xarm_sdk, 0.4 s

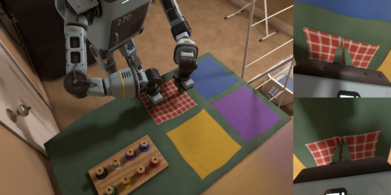R 447 -197 813, 0 1 -100, -97 26 0, 6. L 497 -24 813, 0 0 -100, 96 -28 0, 7. Base. Camera 807 -610 1645, -40 42 -81, 72 70 0
right.set_servo_cartesian([447.0, -197.2, 813.4, -179.9, 0.5, -105.1])
right.set_gripper_position(50)
left.set_servo_cartesian([497.4, -24.2, 813.4, 179.7, 0.2, 73.7])
left.set_gripper_position(50)
base.move(0.0, 0.0, 0.0)

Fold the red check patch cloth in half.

right.set_servo_cartesian([447.2, -198.2, 813.4, -180.0, 0.5, -105.1])
right.set_gripper_position(59)
left.set_servo_cartesian([499.0, -23.3, 815.4, 179.6, 0.3, 73.7])
left.set_gripper_position(12)
base.move(0.1, 0.0, 0.0)
